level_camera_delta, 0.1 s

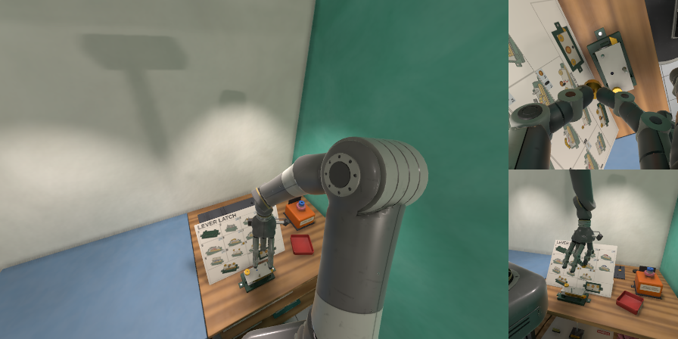R 39 699 450, 0 100 0, -4 0 -100, 2, tips 0 -12 176, 30 96 176, 0 14 178, -30 95 176. Base. Camera 905, 0 56 83, 100 0 0

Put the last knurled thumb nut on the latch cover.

R508542487500469500498t500514494i500500500m500478490r500500500 B500500500
